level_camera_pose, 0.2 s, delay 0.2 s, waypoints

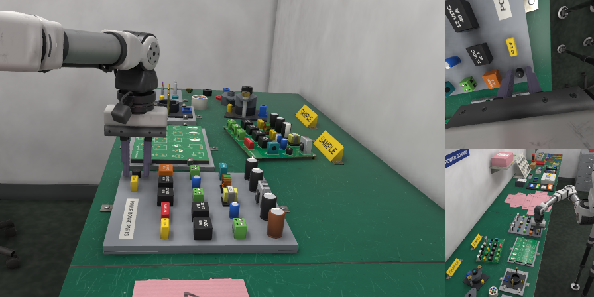R -143 326 756, 0 100 0, -99 0 -12, 26. Base. Camera 342, 2 34 94, 100 -7 0
R464582439500600500401500488026 B500500500

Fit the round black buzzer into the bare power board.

R464581439500600501401500489000 B500501500
